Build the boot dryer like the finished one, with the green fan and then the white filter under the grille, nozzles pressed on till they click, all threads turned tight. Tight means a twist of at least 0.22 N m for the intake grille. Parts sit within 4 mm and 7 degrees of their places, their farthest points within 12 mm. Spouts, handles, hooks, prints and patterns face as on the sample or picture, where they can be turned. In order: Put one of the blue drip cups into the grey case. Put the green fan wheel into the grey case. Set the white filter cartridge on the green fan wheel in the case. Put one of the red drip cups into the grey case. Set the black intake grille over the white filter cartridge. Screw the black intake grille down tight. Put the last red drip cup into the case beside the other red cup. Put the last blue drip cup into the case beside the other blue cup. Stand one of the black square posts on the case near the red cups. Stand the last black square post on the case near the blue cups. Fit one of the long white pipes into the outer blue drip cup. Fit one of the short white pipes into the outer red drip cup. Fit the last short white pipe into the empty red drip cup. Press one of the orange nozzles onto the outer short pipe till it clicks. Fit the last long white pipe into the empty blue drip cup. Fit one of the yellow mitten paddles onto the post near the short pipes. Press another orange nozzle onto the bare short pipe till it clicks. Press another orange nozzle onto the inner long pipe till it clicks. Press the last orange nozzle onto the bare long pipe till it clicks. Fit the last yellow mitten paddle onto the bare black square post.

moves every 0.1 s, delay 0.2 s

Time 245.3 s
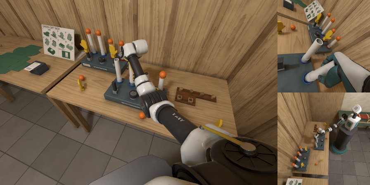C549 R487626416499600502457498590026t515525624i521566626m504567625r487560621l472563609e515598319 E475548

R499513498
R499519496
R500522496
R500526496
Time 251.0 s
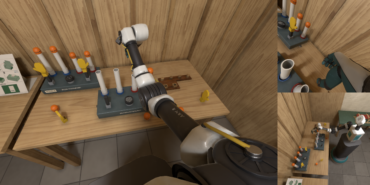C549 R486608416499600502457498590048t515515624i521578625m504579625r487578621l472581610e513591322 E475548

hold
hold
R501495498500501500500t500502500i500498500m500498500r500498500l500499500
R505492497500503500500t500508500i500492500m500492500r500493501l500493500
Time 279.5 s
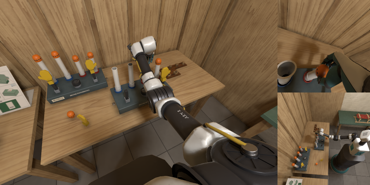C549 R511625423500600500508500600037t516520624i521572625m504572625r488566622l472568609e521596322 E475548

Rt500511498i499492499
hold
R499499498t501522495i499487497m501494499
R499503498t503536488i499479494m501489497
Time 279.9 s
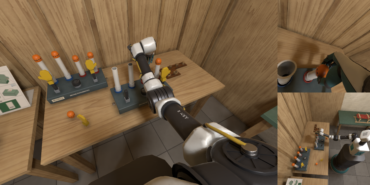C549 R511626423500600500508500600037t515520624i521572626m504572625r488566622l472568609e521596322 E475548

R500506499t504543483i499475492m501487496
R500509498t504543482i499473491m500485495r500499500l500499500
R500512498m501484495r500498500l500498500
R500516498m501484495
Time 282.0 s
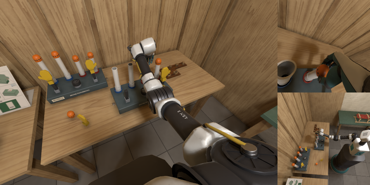C549 R511626424500600501509499600035t514522624i521572625m504572626r488564622l472566609e521596322 E475548

Rt505538486i500478494m500487496
R500499498500499500500t502517496i500491498m500494498
R500501498500498500500t500499500i500501500m500501500r500501500l500501500
Rt500497500i499503500m501503500r500503500l500503500
R500500498499501500500t500495500i499504500m500504500r500505500l500505500
R500488498t500488500i500512500m500512500r500514500l500516500
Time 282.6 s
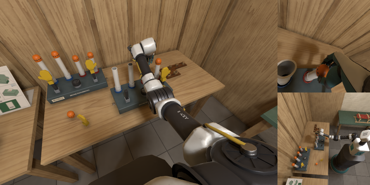C549 R511626424500600501508499600038t515520624i521574626m504573626r488564622l472566609e522597322 E475548

R499473499i500512500m500509500r500514500
R499466497t500494500i500505499r500513500l501510500
R501470494500501500500t501500500m500500499l501505500
R507475481500504500500t500502500i500497500
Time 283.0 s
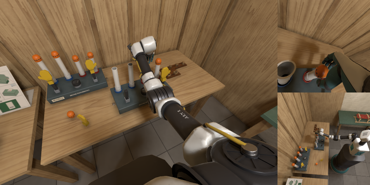C549 R511622423500600500509500600060t515509624i521585626m504583626r488579622l472582610e521594323 E475548

R514476466500507500500
R519481451500508500500
R521487443500509500500
R522497440500510499500
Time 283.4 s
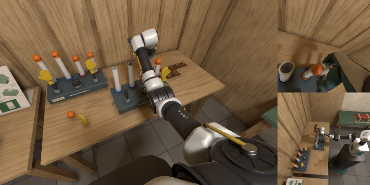C549 R514612415500600500515500599057t515510624i521583625m504583625r488583622l473585610e524601319 E475548

R522505441499510499500
R523516445499510500500
R525526450499510500500
R527537458499510500500
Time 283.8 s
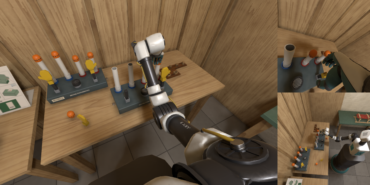C549 R523612394500600501527499596057t515511624i521583625m504583625r488583622l473585610e531615308 E475548

R527544466499510500500
R527549476499510500500
R525552485499510500500
R524555492500510500500
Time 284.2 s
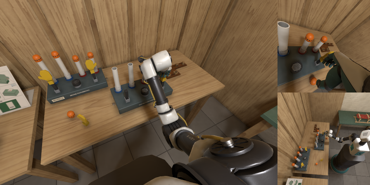C549 R533626380500600501539500592057t515511624i521583625m504583625r488583622l473585610e543626294 E475548

R521556498500509500500
R517552501500508499500
R513546503500508499500
R508535502500506500500
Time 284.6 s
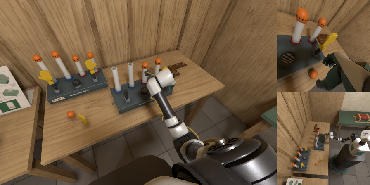C549 R542648378500600500550500586057t515511624i521583625m504583625r488583622l473585610e551630284 E475548

R504524501501504500500
R501513500501502500500
R500507499500502500500
R500503500500501500500
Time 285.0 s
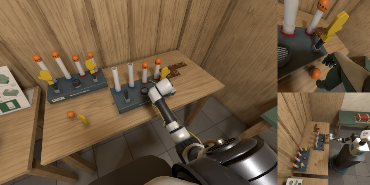C549 R545661379500600500556500583057t515511624i521583625m504583625r488583622l473585610e551631282 E475548

hold
hold
R499498499
hold
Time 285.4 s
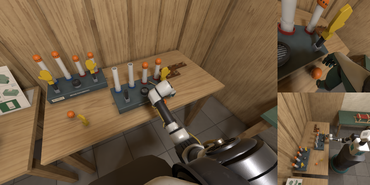C549 R545662379500600500557500582057t515511624i521583625m504583625r488583622l473585610e551631282 E475548

hold
hold
hold
R499499500
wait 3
R499508499
R499518498
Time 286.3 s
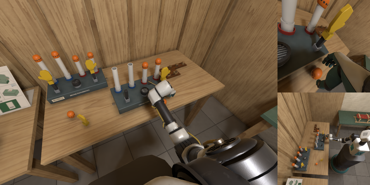C549 R545663379500600500557500582057t515511624i521583625m504583625r488583622l473585610e551631282 E475548

R499525498
R499523499
R499518499
R499513499
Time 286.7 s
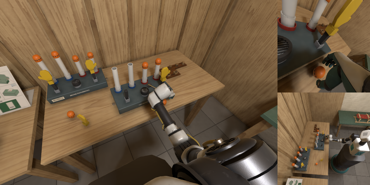C549 R545671379500600500557500582057t515511624i521583625m504583625r488583622l473585610e550632280 E475548

R499507499
hold
hold
R500498499
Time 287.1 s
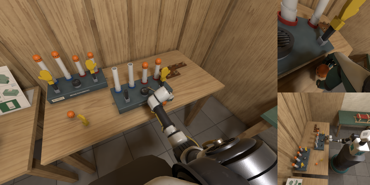C549 R545675379500600500557500582057t515511624i521583625m504583625r488583622l473585610e549632280 E475548

hold
Rt500506500i500495500m500495500r500495500l500497500
hold
Ri500495500r500495500l500497499
Rt500504500i500495500m500496500r500495500l500497499
Rt500504500i500495500m500496500r500495500l500497500
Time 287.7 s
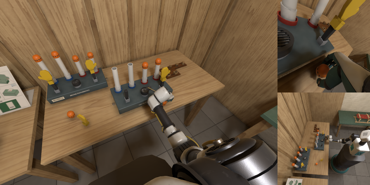C549 R545675379500600500557500582047t515516624i521578625m504578625r488579622l473582610e549632280 E475548

Ri500495500m500496500r500495500l500494500
Rt500504500i500495500m500496500r500495500l500494500
Rt500499500i501500500m500496500r500495500
Rm500496500r500495500l500495500
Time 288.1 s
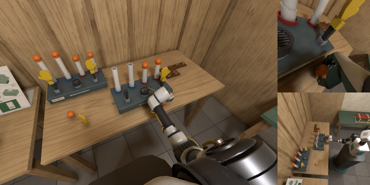C549 R545675379500600500557500582040t515518624i521573626m504573625r488572622l473576609e549632280 E475548

Rt500501500i500498500m500501500r500496500l500495500
Rt501507499i500495499m500501500
Rt501511499i500494499m501500500
R499491499500499500500t500506500i500497500m500499500
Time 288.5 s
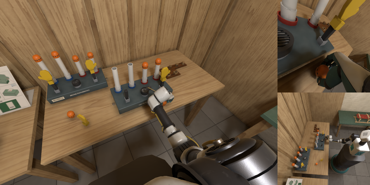C549 R545675379500600500557500582039t515518624i521572626m504573625r488567622l473570609e549632280 E475548

R498477498500496500500i499496500l500499500
R494459497500492500500t500506499i499495499m500498499
R489446495500487500500t501507499i500494499
R482440494500484500500t501508499
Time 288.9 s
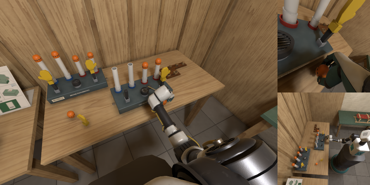C549 R544668378500600500554500584038t515519625i521573626m504573625r488567622l473569609e551632280 E475548

R476439495500483500500t501509499i500494499m500498500
R470441497500483500500i499493499
R465443501500482500500t501511498
R462445505500482500500m500497499
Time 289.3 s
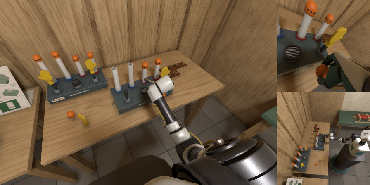C549 R536646377500600500535500594038t515520625i521572626m504572625r488567622l473569609e550631284 E475548

R460448511500482500500t501512498i500491498m500495499r500498500l500498500
R460450516500482500500i500490498
R459453521499481500500
R459456526500481500500
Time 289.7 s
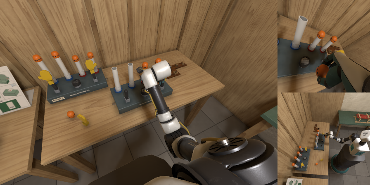C549 R522627380500600501512499599037t515520624i521572626m504572625r488565622l473567609e537626295 E475548

R459459531500482500500
R460463535500483500500
R460466538500483500500
R460470538501483500500
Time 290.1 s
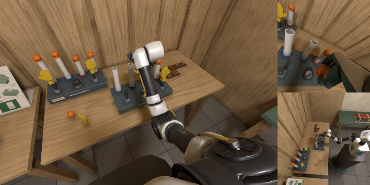C549 R507611392500600500487501599037t515520625i521572626m504572625r488565622l473567609e523613309 E475548

R460474538501483500500
R463481533501485501500
R469490526501488501500
R478498517501492501500t500513497
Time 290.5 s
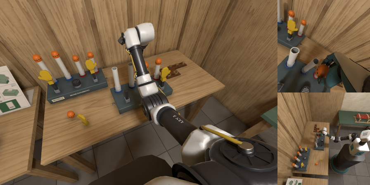C549 R492602406501600499466501594037t515520625i521572626m504572625r488565622l473567609e514597319 E475548

R487503509501495500500
R493504504
R497502501501499500500
R499500499
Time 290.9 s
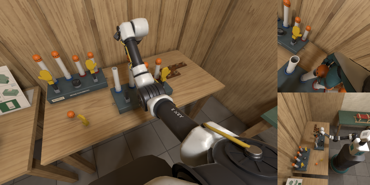C549 R486603411501600500458500591037t514520624i521572626m504572625r488565622l473567609e512591321 E475548

hold
hold
hold
hold
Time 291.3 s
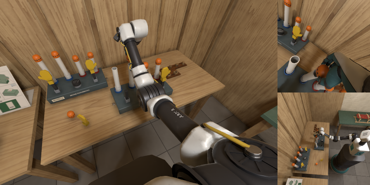C549 R486603412500600500458500591037t514520624i521572626m504572625r488565622l473567609e512591321 E475548

hold
hold
R500498498
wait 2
R499506498
R499513498
R499515498
R499511499
R499508499
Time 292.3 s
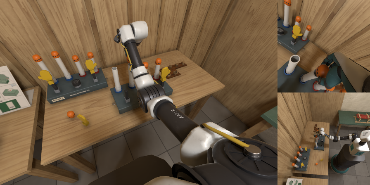C549 R486606411500600500458500591037t514520624i521572626m504572625r488565622l473567609e512594320 E475548

R499507498
R499505498t502513498
hold
R500499498
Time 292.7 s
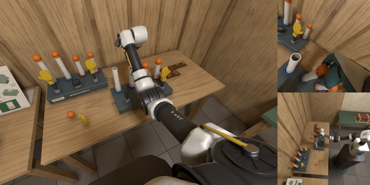C549 R486610412500600500458500591037t514520624i521572626m504572625r488565622l473567609e512595319 E475548

hold
hold
R500502498t502523494i499485496m501493498
R500507499t504538487i499477493m501489496
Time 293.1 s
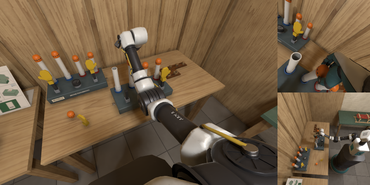C549 R486611411500600500458500591037t515520624i521572626m504572625r488565622l473567609e513595319 E475548

R501511499t505544482i499473491m501487495
R501515499499500500500t505544482
R500519499
R500523499m500487496
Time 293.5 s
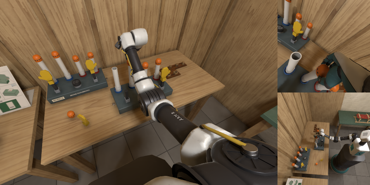C548 R486612413500600502458498591034t515522624i522572626m504571625r488565622l473567609e513596320 E475548

R499523499
R499521499
R499515499
R499508499
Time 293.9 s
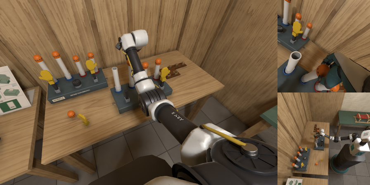C548 R486612414499600503458497591034t515522624i522572626m504572625r488565622l473567609e513596321 E475548

R499504499
R499500499
hold
hold
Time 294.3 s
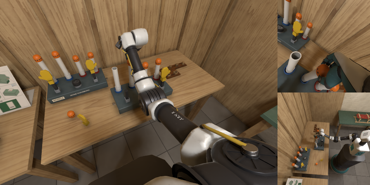C549 R486612412500600501458499591034t515522624i522572626m504572625r488565622l473567609e513595320 E475548

hold
R500497498500500500500
hold
hold
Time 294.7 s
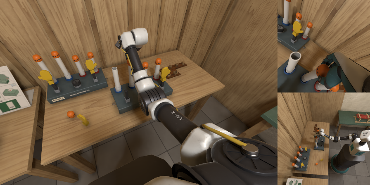C549 R486612412500600500458500591034t515522624i522572626m504572625r488565622l473567609e513595320 E475548

R499498498
hold
Rt505541484i498474492
R499499498500499500500t502521494i499487497m500494498
R499500498500498500500t500499500i500501500m500501500
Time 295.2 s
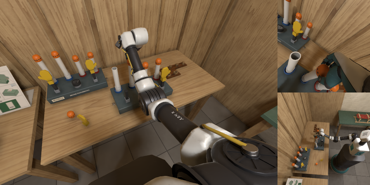C549 R486612412500600500458500591035t515522624i522572626m504572625r488565622l473567609e513595320 E475548

Rt500498500i500502500m500502500r500503500l500503500
R500500498500500499500t500496500i500504500m500504500r500505500l500505500
R500494498t500489500i500510500m500511500r500513500l500515500
R499485498500501500500t500489500i499509499r500514500l500512500
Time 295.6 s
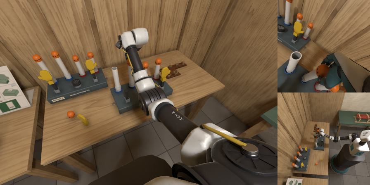C549 R486612412500600500456500590039t515519624i523575626m503574625r488566622l473568609e513595320 E475548

R499474499t500494500i499504499m501504500r500511500l500509500
R499469499t501500500l500504500
R500468498
R500471498t500502500i499499500m500499500
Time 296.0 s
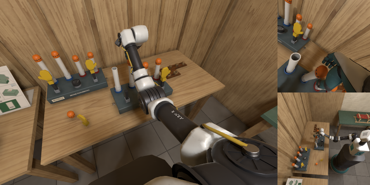C549 R486607412500600500457500590057t515510624i522583625m504583625r488581622l472582609e512592321 E475548

R499480498
R499489499
hold
hold
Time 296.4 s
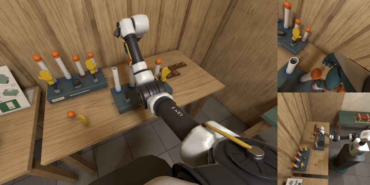C549 R486598412500600500457500590054t515512624i521582625m504582625r488582622l472584609e511588323 E475548

hold
B500501501
B500507504
B499517509
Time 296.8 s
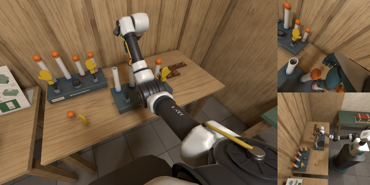C549 R486597412500600500457500590054t515512624i521581625m504582625r488582622l472584609e511588323 E475548

B498529515
B497540521
B497550526
B496557530
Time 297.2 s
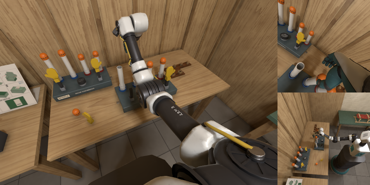C549 R484597411500600500457500590054t515512624i521581625m504582625r488582622l472584609e508588322 E475548

B495562533
B495565534
B495566535
B495564534
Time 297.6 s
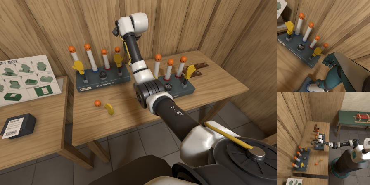C549 R486597411500600500457500590054t515512624i521581625m504582625r488582622l472584609e511588323 E475548

B495560533
B496554529
B497546525
B498536519
